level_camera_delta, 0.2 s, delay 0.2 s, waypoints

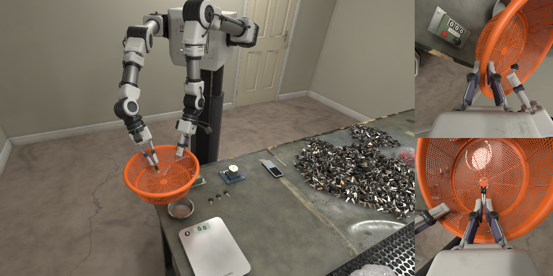R -181 563 692, 42 88 -24, -87 31 -38, 4. L -80 568 753, -21 87 -45, -40 -50 -77, 11. Camera 727, 3 54 84, 100 -5 0

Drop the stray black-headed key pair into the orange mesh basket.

R499500499500500500531 L500499499500500500489
